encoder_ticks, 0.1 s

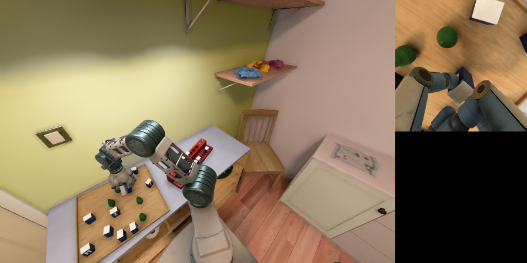R joints 26 -60 37 94 0 49 138, 563 166 868, 0 0 -100, -25 -97 0, 19, tips 0 -19 158, -23 0 98, 0 19 158, -21 0 125. Torso joints 591. Base. Camera 7 109 1575, 60 -50 -62, -64 -77 0
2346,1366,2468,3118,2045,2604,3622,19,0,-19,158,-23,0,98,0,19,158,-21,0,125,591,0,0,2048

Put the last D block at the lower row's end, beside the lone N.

2389,1356,2392,3151,2052,2646,3504,4,0,-11,154,-23,0,98,0,5,152,-21,0,124,591,0,0,2048
